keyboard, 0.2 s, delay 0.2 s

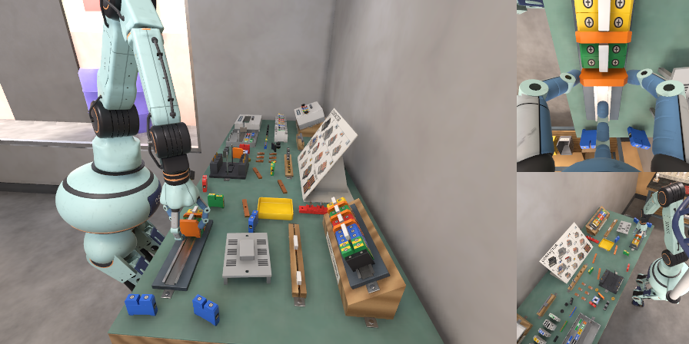R -190 436 543, 1 100 2, 83 0 -56, 57, tips 0 -39 147, 34 21 147, -27 15 145. Base. Camera 1328, 1 44 90, 100 -1 0

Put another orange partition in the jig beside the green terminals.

> f3 w2 k1 x28 thumb 0 -4 1 index 6 2 3 middle -5 2 2
